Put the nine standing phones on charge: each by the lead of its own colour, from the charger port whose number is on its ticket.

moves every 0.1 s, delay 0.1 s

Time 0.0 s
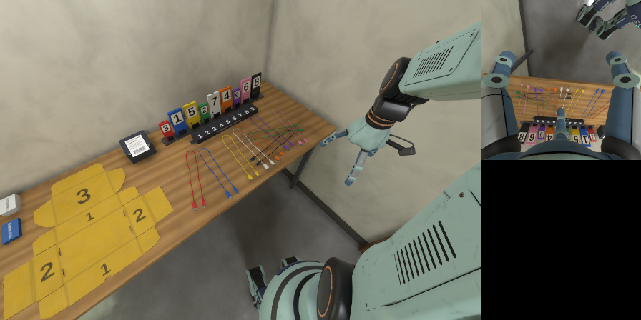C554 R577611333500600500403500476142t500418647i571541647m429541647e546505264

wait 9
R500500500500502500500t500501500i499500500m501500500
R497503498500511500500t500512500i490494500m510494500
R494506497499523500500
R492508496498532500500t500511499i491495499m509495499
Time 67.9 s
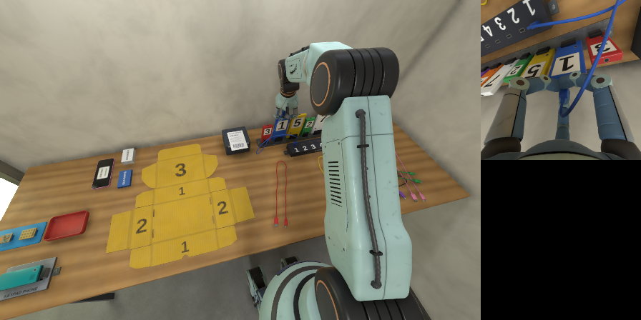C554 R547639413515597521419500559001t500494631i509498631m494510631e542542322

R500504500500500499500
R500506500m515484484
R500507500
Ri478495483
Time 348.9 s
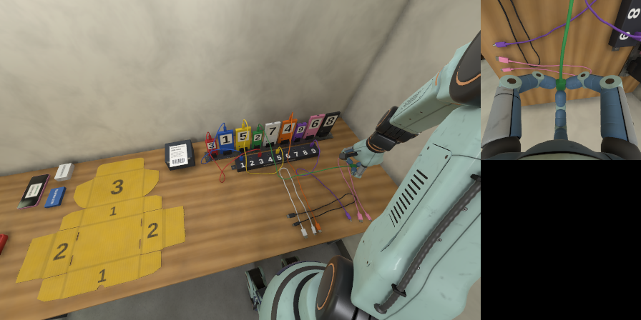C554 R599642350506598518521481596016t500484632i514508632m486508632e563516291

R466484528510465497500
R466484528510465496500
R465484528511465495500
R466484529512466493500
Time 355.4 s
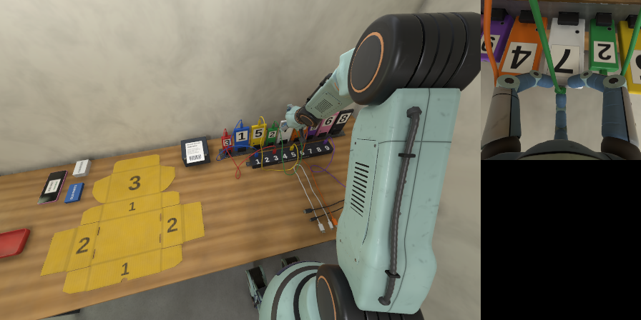C554 R551641407491576565405473518024t500480633i517510632m483511633e550529311

R500503500504498507500t500502498i497498498m505497497
R500502500507499503500t500503498i496497497m506496496
R500501501506500500500i496497498m506497497
Rm505497498
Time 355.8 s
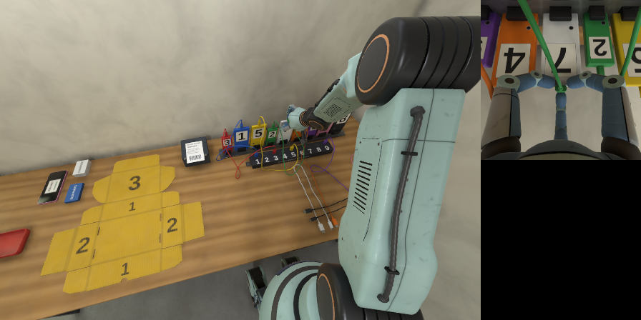C554 R551641407482570569408464513018t500482631i515508630m485509631e552530311

R500500501t500501500
R500499501t500502500i497499499m505497498
Rt500503499i496498498m506497497
R500499500t500504499i495498498m507496497
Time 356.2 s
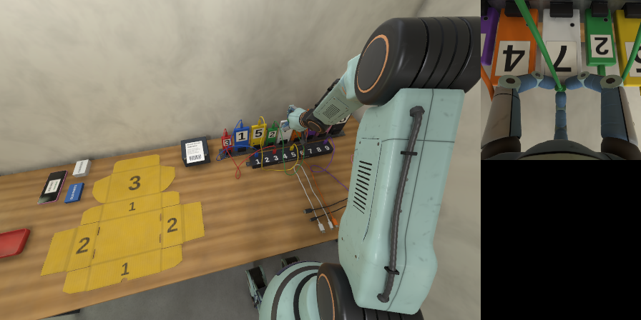C554 R551641407483569570407464513015t500484631i513507630m486508631e552530311

R501499500t500503499m506497497
hold
Rt500503499i496498499m505497498
hold
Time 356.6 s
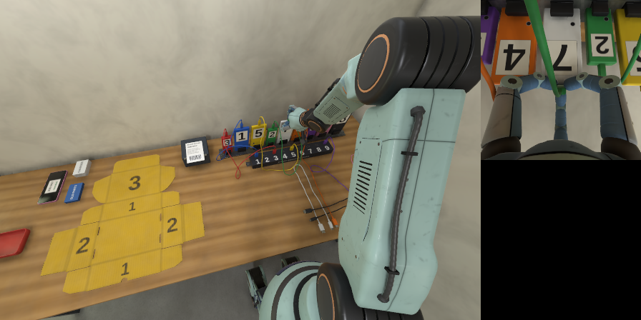C554 R551641407483569570407464513012t500485631i512507630m488507631e552530311

hold
Rt500503499i496498498m506497497
hold
R500497500t500505498i493496496m508495495
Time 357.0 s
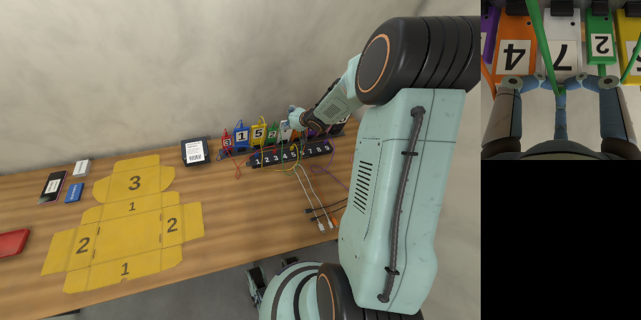C554 R551641407483569570407464513011t500486631i512507631m488507632e552529311

R500491499m509495494
R502485492t500506497i492496496
R505482479m509495494
R502481467497501496500
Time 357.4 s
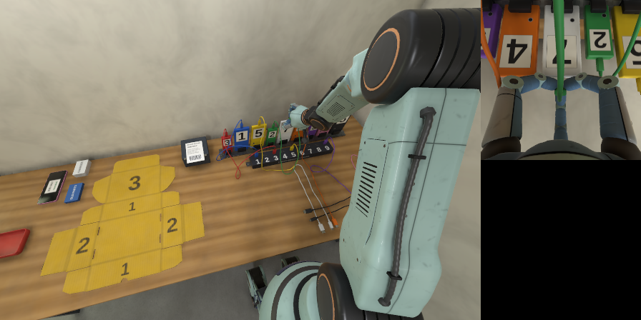C554 R552635403483569570407464513009t500487631i511506630m489506632e552525306

R494483461493504489500i492495495m510495493
R484488463488505483500t500507496i491495494m511494492
R477494468482505481500i490494493m512493491
R476498475479504484500t500508495m513493490
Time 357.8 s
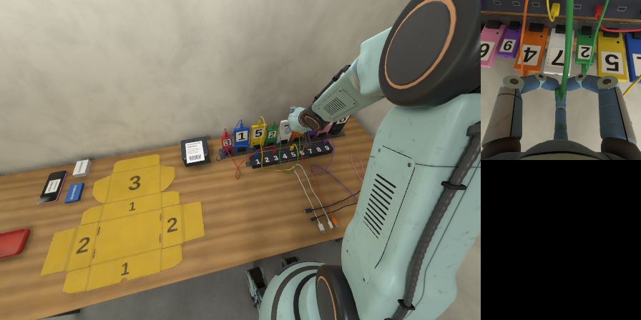C554 R548630387503581558403488523008t500488631i510506630m489506632e544516293

R475500478476504490500i490494493
R475501479473503495500
R475501479470503500500
R475503480468502505500
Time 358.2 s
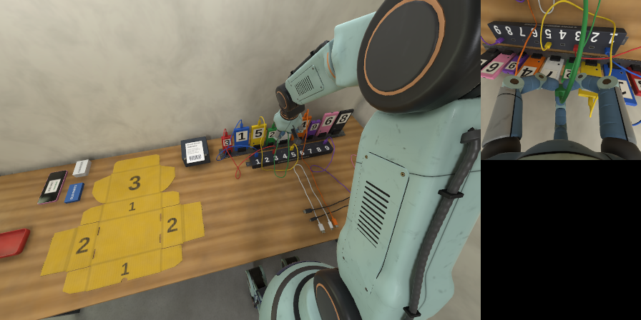C554 R537630376513597518405508529008t500488631i510506630m489506632e539517295

R477510483470501509500
R481518487476501510500
R488525493487501507500
R493530498495500503500t500506497i491495495m511494492
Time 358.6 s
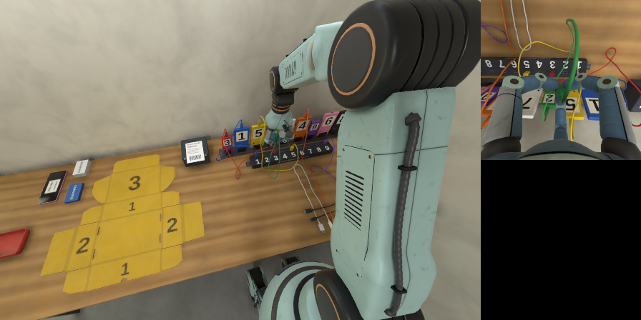C554 R530639370503599490404505528008t500488631i510506630m489506632e538526306

R495529500t500504498i493496496m509495493
R496524501
R498514501
R500505500
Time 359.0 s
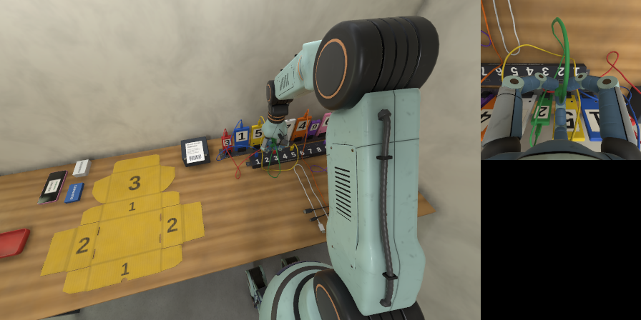C554 R529647370502599489404505528009t500487631i510506631m489506632e537530311

hold
hold
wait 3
R500500501
hold
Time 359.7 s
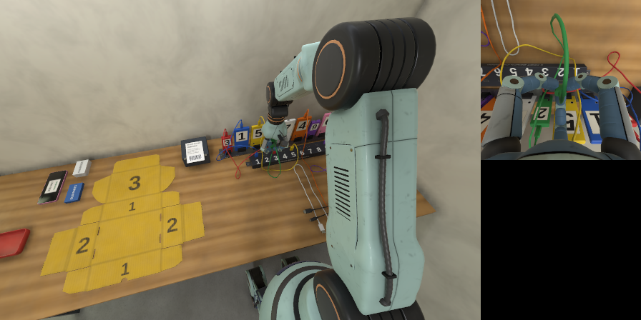C554 R529647371502599490404505528009t500487631i510506631m489506632e537530311

hold
R500501501
R496507504
R493514507
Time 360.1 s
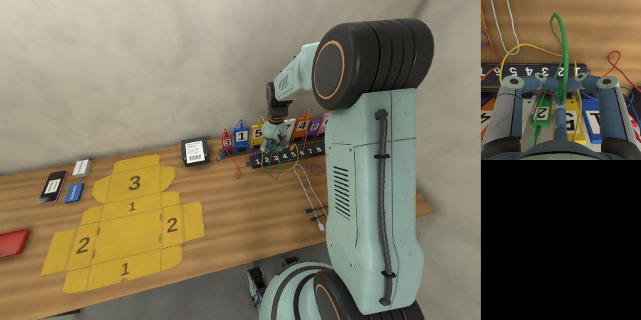C554 R527649372502599490404505528009t500487631i510506631m489506632e536531312

R494519507
R497521505
R498522504
R499521505
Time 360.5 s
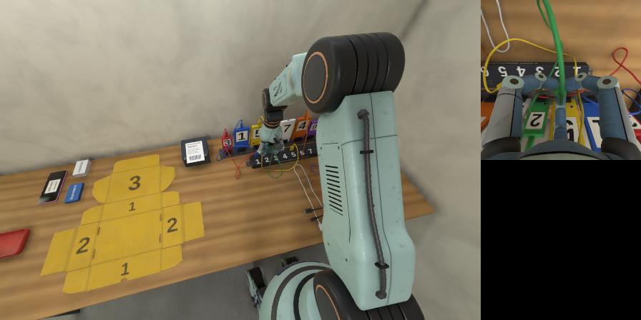C554 R526658374502599490404505528009t500487631i510506631m489506632e535537317

R500516509
R500510514
R500506516
R500504516
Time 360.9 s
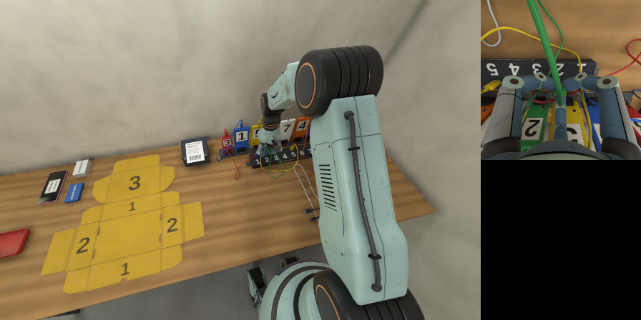C554 R526662379502599490404505528009t500487631i510506631m489506632e535543322

R500502510
hold
hold
hold
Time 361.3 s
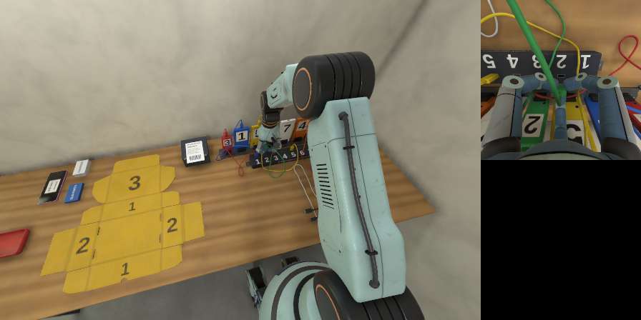C554 R526663382502599490404505528009t500487631i510506631m489506632e535545323

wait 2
R500501500
R500508498499500500500t500506497i492495495m510495493
R501515496498500499500
R501514498
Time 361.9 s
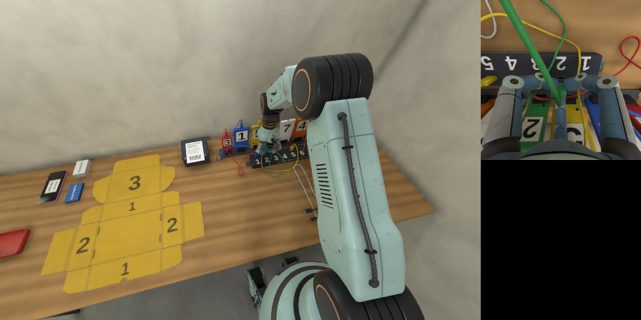C554 R526667381503599488404506528008t500488631i510506631m489506632e534547324

R500510500499501499500
R499508500
R499507501500500500500
R500506502
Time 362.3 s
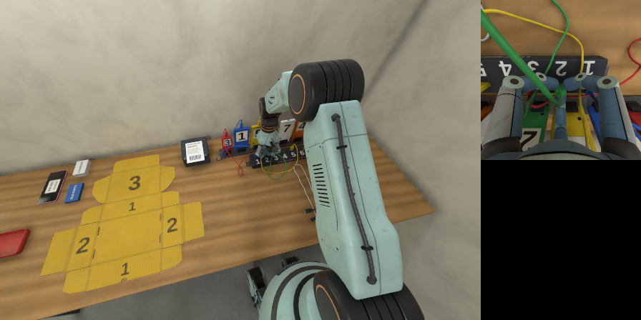C554 R526670381504599488404507528008t500488631i510506631m489506632e534550326

R501506501501500501500t500507497i491495495m511494492
R501508500505500501500t500507496i490494493m512493491
R501508500509500502500t500508495i488494492m513493490
R501506500507500502500t500509495i487494491m513492490
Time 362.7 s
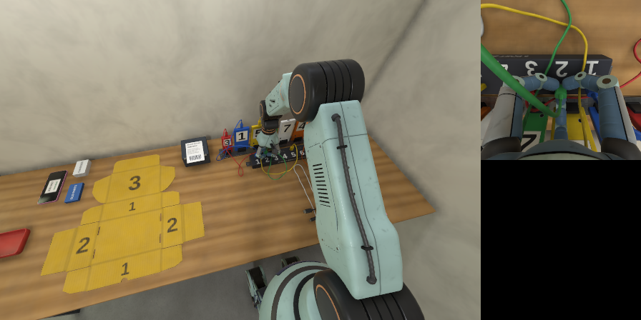C554 R526672382501600496404502529007t500488630i511504630m490506631e534548325

Rm513492491
hold
hold
hold
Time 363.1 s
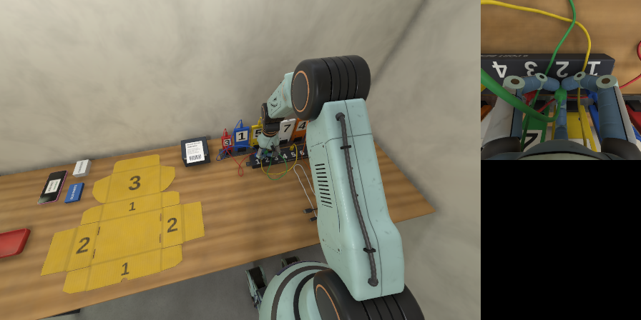C554 R526672382501600497404502529006t500489630i511504630m490506631e535547325

R500502500t500513491i482492485m519488484
R500499501t500516489i478490481m522487480
Rt500510492i484493487m516490486
R500499501t500499499i497501497m503497497
Rt500491502i508508502m493502501
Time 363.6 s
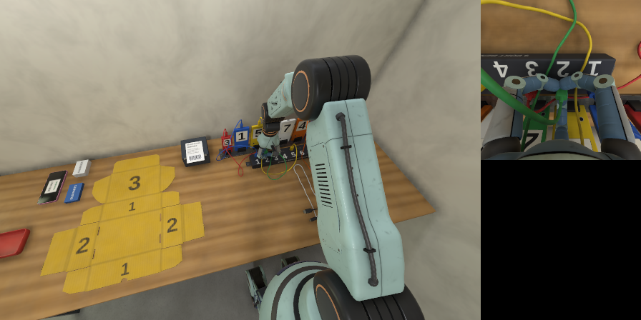C554 R526671382501600497404502529005t500490630i509501630m491507631e535547325

Rt500489503i510509503m491503502
Rt500490503i509509503m491503502
Rt500493502i507508502m492503502
hold
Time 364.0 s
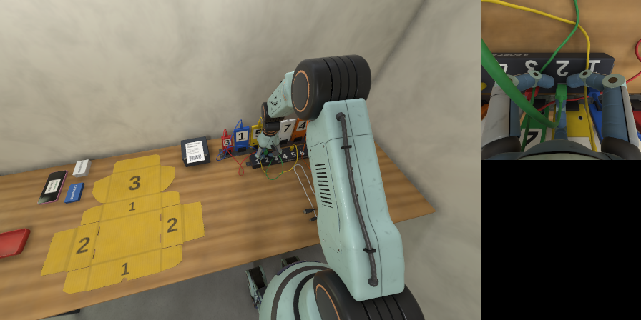C554 R526671382501600497404502529028t500478633i520512633m481510632e535547324

Ri502504501m496502501
R500500500m498502501
Ri499500501m500501501
R500499500t500501500i499499500
R499498500501500500500t500502500i498498500m502500500
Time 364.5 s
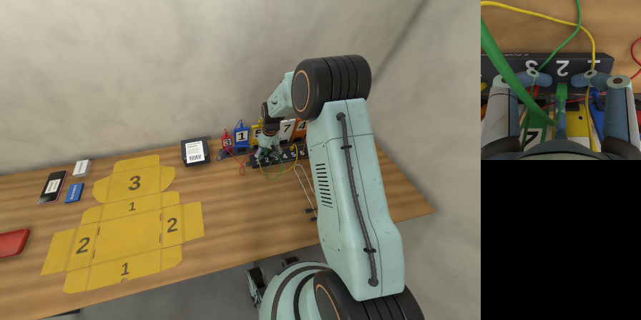C554 R526671382501600497404502529032t500476633i520514634m479511633e535547324

R499496500502500501500t500502500i498498500
R499493500502499501500t500502500i498498500m502500500
R500491500
R500492500501500500500t500504499i495496499m505497499
